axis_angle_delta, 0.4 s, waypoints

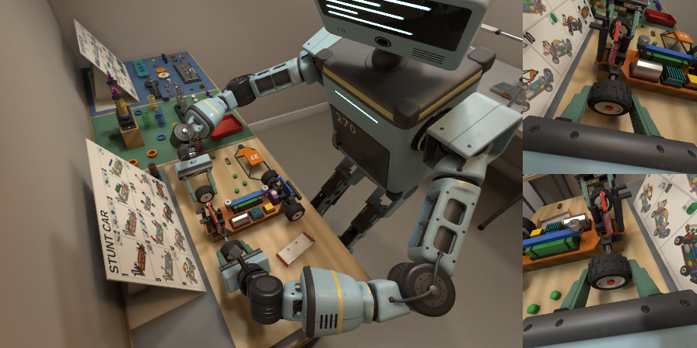R 587 -113 56, 0 87 -50, 100 0 0, 58. L 591 106 59, 1 -87 -50, -100 0 -1, 58. Base. Camera 709 437 742, -35 -59 -73, -88 47 4

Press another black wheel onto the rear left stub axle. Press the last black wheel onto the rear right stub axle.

right position: 0.3 1.7 0.2; rotation: -0.97 0.25 -0.04 1.1; gripper: 4.8
left position: -0.1 -1.1 -0.2; rotation: 0.61 0.37 -0.70 0.7; gripper: 4.8
base: 0.0 0.0 0.0
